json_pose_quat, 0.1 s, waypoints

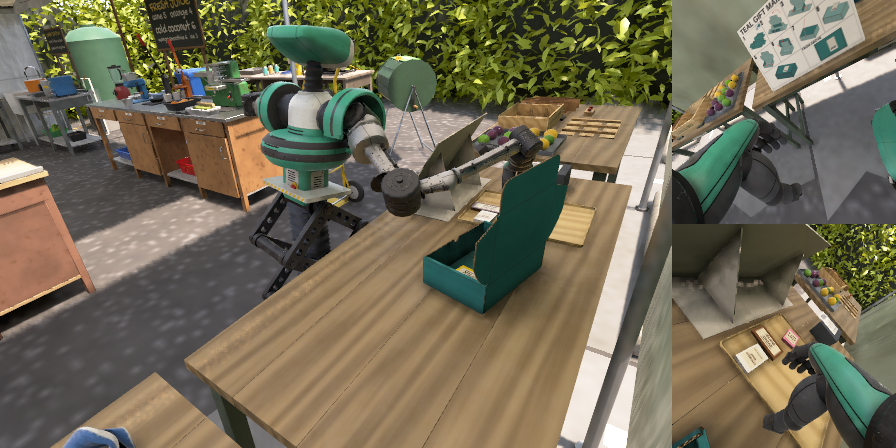R 315 -560 123, -1 -1 -100, 84 54 -1, 80, tips 15 -1 124, 21 94 125, 4 94 125, -13 95 122, -27 95 106. L 408 240 143, -1 0 -100, -50 86 0, 62, tips 15 -9 124, 21 -85 125, 4 -85 125, -13 -86 122, -27 -88 109. Base. Camera -696 -1080 618, 52 72 -46, 78 -63 -9
{"right": {"position": [0.315, -0.560, 0.123], "rotation": [0.003, -0.479, -0.878, 0.006], "gripper": 0.080, "thumb": [0.015, -0.001, 0.124], "index": [0.021, 0.094, 0.125], "middle": [0.004, 0.094, 0.125], "ring": [-0.013, 0.095, 0.122], "little": [-0.027, 0.095, 0.106]}, "left": {"position": [0.408, 0.240, 0.143], "rotation": [0.007, 0.261, -0.965, 0.001], "gripper": 0.062, "thumb": [0.015, -0.009, 0.124], "index": [0.021, -0.085, 0.125], "middle": [0.004, -0.085, 0.125], "ring": [-0.013, -0.086, 0.122], "little": [-0.027, -0.088, 0.109]}, "base": [0.000, 0.000, 0.000]}

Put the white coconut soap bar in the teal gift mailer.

{"right": {"position": [0.324, -0.543, 0.117], "rotation": [0.001, -0.377, -0.926, 0.001], "thumb": [0.015, -0.002, 0.124], "middle": [0.004, 0.095, 0.125], "little": [-0.027, 0.095, 0.107]}, "left": {"position": [0.407, 0.240, 0.143], "gripper": 0.061, "thumb": [0.015, -0.008, 0.124], "middle": [0.004, -0.086, 0.125], "ring": [-0.013, -0.087, 0.122]}, "base": [-0.001, 0.000, 0.000]}
